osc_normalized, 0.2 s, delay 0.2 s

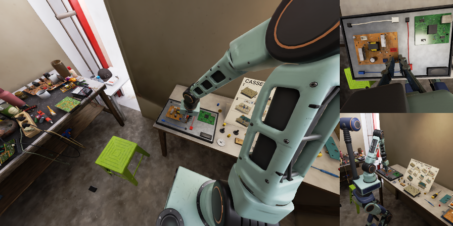R 402 212 860, 20 4 -98, 18 -98 0, 16. Base. Camera -11 163 1462, 55 22 -80, 37 -93 0

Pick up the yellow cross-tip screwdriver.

[-0.005, -0.134, 0.123, 0.036, -0.008, -0.152, 0.72, 0.000, 0.000, 0.000]
